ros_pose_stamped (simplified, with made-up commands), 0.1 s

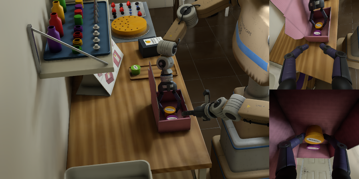R 431 -1 32, -1 45 -89, -100 -3 0, 46, tips 0 -31 146, 0 32 146. L 375 206 173, 37 -69 -62, -93 -23 -30, 31, tips 0 24 146, 0 -24 146. Base. Camera 660 1454 1237, -4 -81 -59, -99 9 -6
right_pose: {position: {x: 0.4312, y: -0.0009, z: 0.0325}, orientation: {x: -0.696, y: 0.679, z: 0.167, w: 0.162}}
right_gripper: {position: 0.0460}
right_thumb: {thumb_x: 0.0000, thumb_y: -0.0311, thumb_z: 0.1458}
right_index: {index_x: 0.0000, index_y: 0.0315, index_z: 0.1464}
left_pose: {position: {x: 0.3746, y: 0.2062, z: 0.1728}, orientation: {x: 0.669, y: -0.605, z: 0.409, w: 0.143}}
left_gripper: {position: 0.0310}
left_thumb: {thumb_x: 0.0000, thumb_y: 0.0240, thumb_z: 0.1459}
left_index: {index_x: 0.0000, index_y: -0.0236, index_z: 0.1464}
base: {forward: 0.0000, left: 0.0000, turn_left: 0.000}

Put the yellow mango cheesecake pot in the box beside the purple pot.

right_pose: {position: {x: 0.4316, y: -0.0016, z: 0.0319}, orientation: {x: -0.697, y: 0.679, z: 0.166, w: 0.161}}
right_gripper: {position: 0.0481}
right_thumb: {thumb_x: 0.0000, thumb_y: -0.0332, thumb_z: 0.1458}
right_index: {index_x: 0.0000, index_y: 0.0338, index_z: 0.1464}
left_pose: {position: {x: 0.3747, y: 0.2062, z: 0.1728}, orientation: {x: 0.669, y: -0.605, z: 0.408, w: 0.143}}
left_gripper: {position: 0.0311}
left_thumb: {thumb_x: 0.0000, thumb_y: 0.0242, thumb_z: 0.1464}
left_index: {index_x: 0.0000, index_y: -0.0236, index_z: 0.1465}
